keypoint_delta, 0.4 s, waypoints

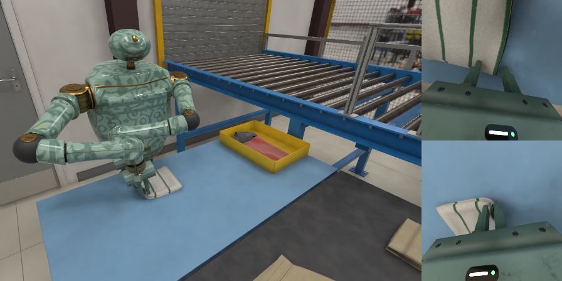R -244 626 745, 13 99 7, -85 15 -51, 12. L -326 636 860, 11 99 6, -85 13 -51, 45. Base. Camera 655, 1 46 89, 100 -3 0

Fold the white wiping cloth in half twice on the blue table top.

R500500500495501498504500503 L500515500500500500500500500 B500500500
